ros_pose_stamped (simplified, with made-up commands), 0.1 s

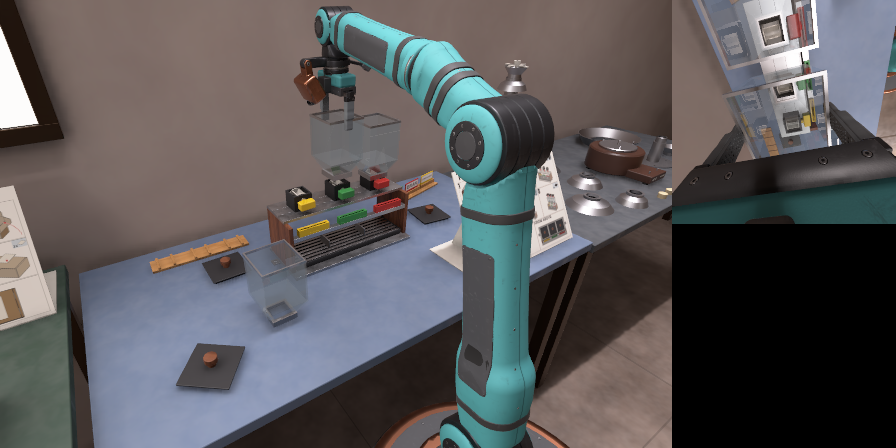R 676 -227 380, 0 0 -100, -97 24 0, 104. Base. Camera -47 526 668, 60 -62 -50, -72 -69 -1
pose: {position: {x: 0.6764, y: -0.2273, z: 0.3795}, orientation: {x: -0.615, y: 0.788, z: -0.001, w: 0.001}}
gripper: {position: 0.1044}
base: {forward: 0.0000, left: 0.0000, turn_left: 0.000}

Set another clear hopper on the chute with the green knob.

pose: {position: {x: 0.6757, y: -0.2278, z: 0.3730}, orientation: {x: -0.615, y: 0.788, z: -0.001, w: 0.001}}
gripper: {position: 0.0944}
base: {forward: -0.0001, left: -0.0001, turn_left: 0.000}
